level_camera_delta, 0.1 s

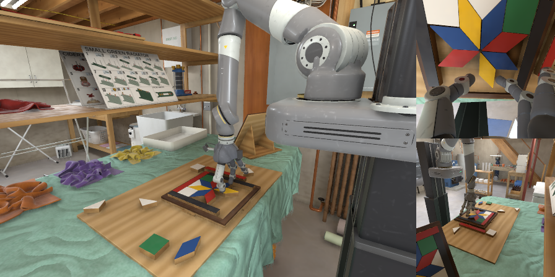R 68 392 760, 2 100 5, 56 -5 83, 45, tips 0 -35 176, 30 116 164, 0 33 178, -30 118 163. Base. Camera 1259, 0 26 97, 100 2 0

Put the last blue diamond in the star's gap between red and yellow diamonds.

R490492478500487500505t500498500i500507494m500503500r500505496 B500500500
